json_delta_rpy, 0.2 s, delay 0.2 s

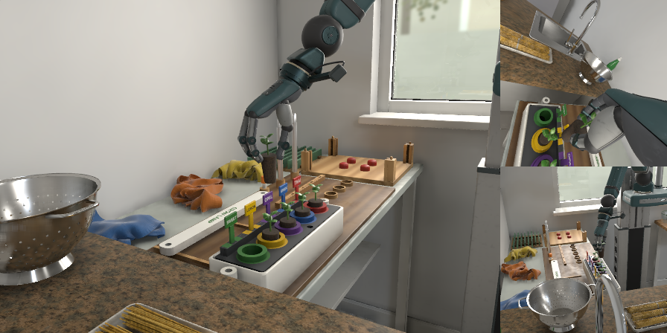R 559 -425 251, -1 0 -100, 75 -66 -1, 26, tips 15 27 124, 21 68 125, 4 68 125. Base. Camera 1188 -27 427, -79 -56 -26, -57 82 -4

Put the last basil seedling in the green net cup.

{"arm": {"position": {"x": 25.0, "y": 3.5, "z": -34.7}, "rotation": {"roll": -0.3, "pitch": 0.0, "yaw": 1.6}, "grip": 0.12}}
